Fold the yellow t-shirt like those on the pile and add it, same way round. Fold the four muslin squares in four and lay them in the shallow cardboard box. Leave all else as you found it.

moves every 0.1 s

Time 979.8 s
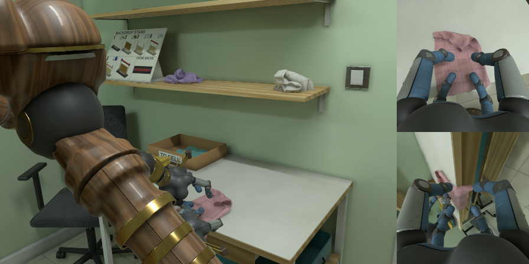C515 R495644479525552582412547496073t500453679i546500679m500546679r453500679e518593328 L495635521558567546581447474060t500540679i540500679m500460679r460500679e371574550

R500500498i501500500 L500507500e499507497
L499503500
R499499500
hold
hold
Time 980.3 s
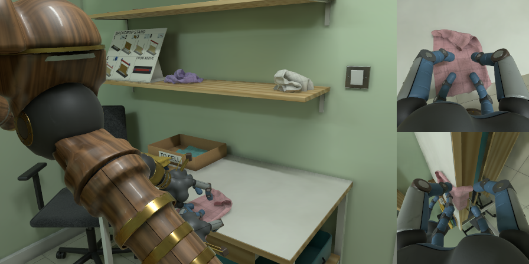C515 R495644479525552582412547496075t500453679i547500679m500547679r453500679e519592327 L495637521558567546581447474060t500540679i540500679m500460679r460500679e370576549

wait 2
L499500500
hold
L499501500
hold
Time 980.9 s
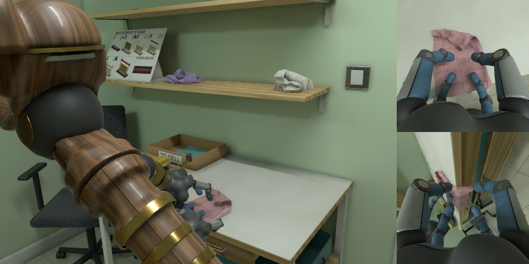C515 R495644479525552582412547496075t500453679i547500679m500547679r453500679e519592327 L495637521558567546581447474060t500540679i540500679m500460679r460500679e370576549

hold
L499500499
L499501499
hold
L498500500
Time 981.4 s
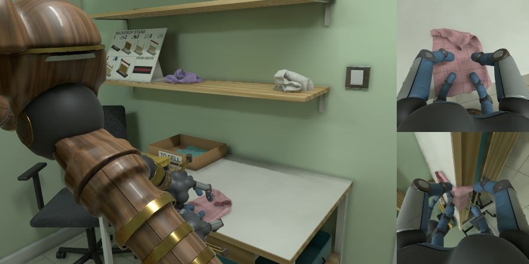C515 R495644479524552582412547496075t500453679i547500679m500547679r453500679e519592327 L495638521558567546581447474060t500540679i540500679m500460679r460500679e370577549

hold
hold
L499499500
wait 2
L499501500
hold
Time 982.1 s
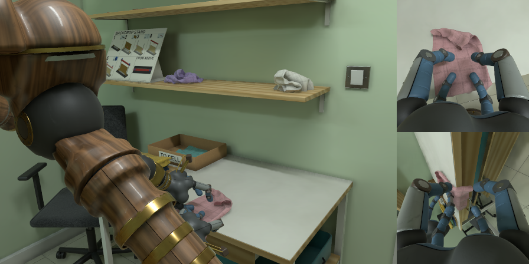C515 R495644479525552582412547496075t500453679i547500679m500547679r453500679e519592327 L495638521558567546581447474060t500540679i540500679m500460679r460500679e370577549

hold
L499500500
L499501500
L498501500
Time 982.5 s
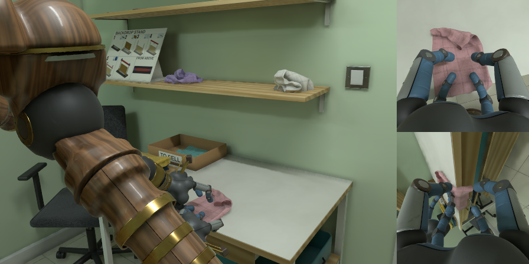C515 R495644479525552582412547496075t500453679i547500679m500547679r453500679e519592327 L495639521558567546581447474060t500540679i540500679m500460679r460500679e370577549

L496500502
L494500503
L494500504
L494501503
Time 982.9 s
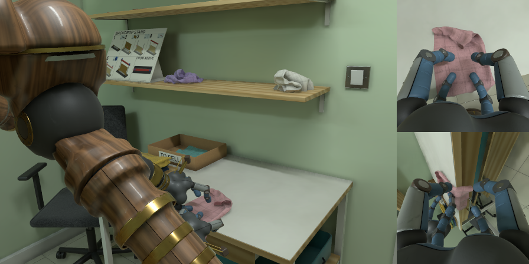C515 R495644479524552582412547496075t500453679i547500679m500547679r453500679e519592327 L493639522559567546581447474060t500540679i540500679m500460679r460500679e368577550

L495500503
L495500504
L494500504
L494500503
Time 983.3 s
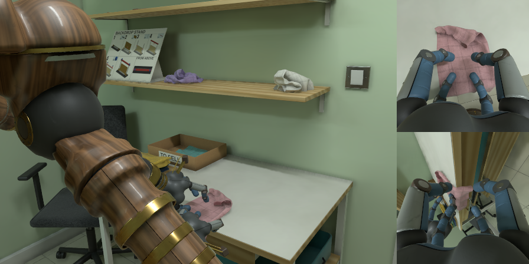C515 R495644479524552582412547496075t500453679i547500679m500547679r453500679e519592327 L491640524558567546581447474060t500540679i540500679m500460679r460500679e366576550

L495500502
L495500503
L495500504
L494501503
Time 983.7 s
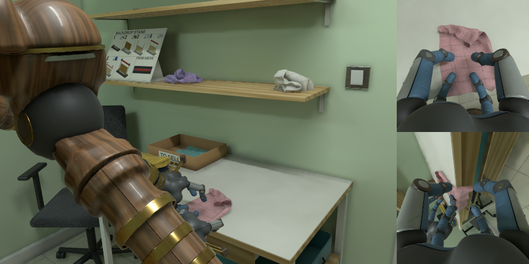C515 R495644479524552582412547496075t500453679i547500679m500547679r453500679e519592327 L489640525559567546581447474060t500540679i540500679m500460679r460500679e364576551

L494501503
L496500503
hold
L498499500
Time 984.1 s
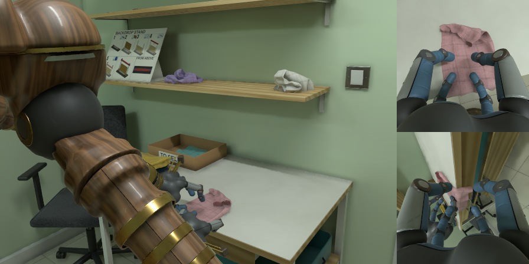C515 R495644479525552582412547496075t500453679i547500679m500547679r453500679e519592327 L488641526559567546581447474060t500540679i540500679m500460679r460500679e362575551

hold
L499499500
hold
hold
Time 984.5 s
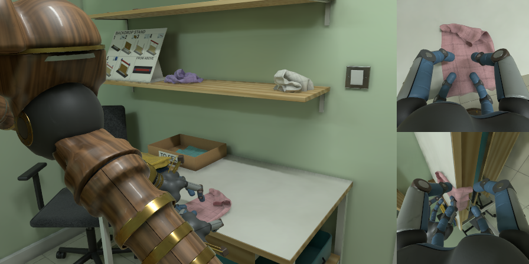C515 R495644479525552582412547496075t500453679i547500679m500547679r453500679e519592327 L488641526558567546581447474060t500540679i540500679m500460679r460500679e362575551

hold
hold
hold
L499498500500498500500m500499500r499500500
L498497501500496500500t500502500i502500500m500498500r498500500
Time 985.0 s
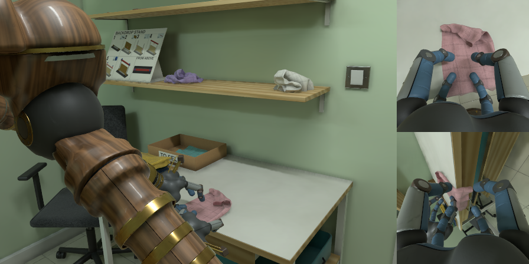C515 R495644479525552582412547496075t500453679i547500679m500547679r453500679e519592327 L488640526558567547581447475061t500540679i540500679m500460679r460500679e362576551

L498496501500495500500r498500500
L498495501500494500500i502500500m500498500r498500500
L498495501500493500500t500502500i502500500m500498500r498500500
L498496502500493500500i502500500m500498500r498500500
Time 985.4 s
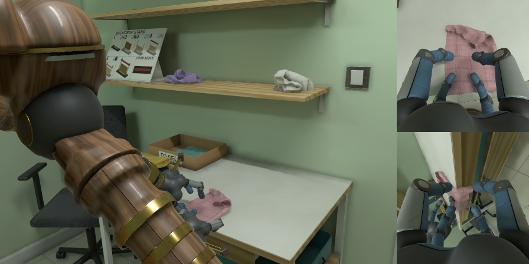C515 R495644479525552582412547496075t500453679i547500679m500547679r453500679e519592327 L487639527553567552583447482065t500542679i542500679m500458679r458500679e365577550

L498497502500493500500t500503500i503500500m500497500r497500500
L498499502501494500500
L498500501t500503500i504500500m500496500r496500500
L498500502i502500500m500498500r498500500
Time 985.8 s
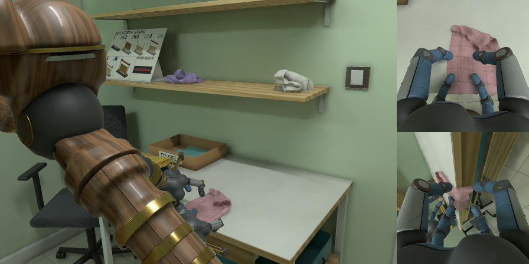C515 R495644479525552582412547496075t500453679i547500679m500547679r453500679e519592327 L487638528549567556584448489071t500546679i546500679m500455679r455500679e368579548

L497500502t500503500i503500500m500496500r496500500
L497500502m500498500r498500500
L498500501t500503500i503500500m500497500r497500500
L499500501
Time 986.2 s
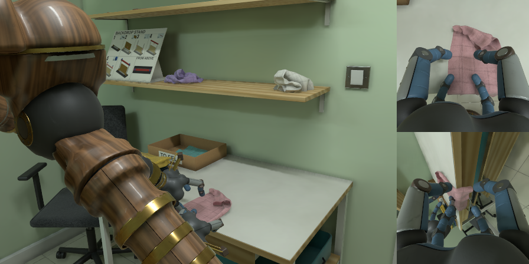C515 R495644479524552582412547496075t500453679i547500679m500547679r453500679e519592327 L486639529549567556584448489078t500549679i549500679m500451679r451500679e367579548

L499500500m500499500
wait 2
L499500500
L499501500
L499502500
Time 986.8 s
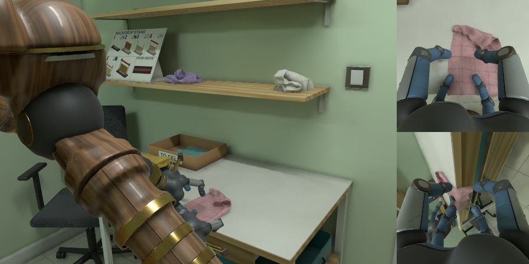C515 R495644479525552582412547496075t500453679i547500679m500547679r453500679e519592327 L486639529549567556584448489080t500550679i550500679m500450679r450500679e367579548

hold
L498501500
L499502500
L499502500
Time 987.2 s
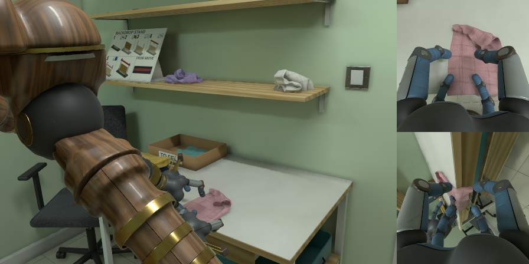C515 R495644479525552582412547496075t500453679i547500679m500547679r453500679e519592327 L486640529549567556584447489079t500550679i550500679m501451679r451501678e366579548

L499502500r498498501
L499502500m498498501
Lr497497501
Lm498497501
Lm497497501r496497501
L499502500500500500500m497496501r496496501
Lt500499500i499500500m498499501r498497501
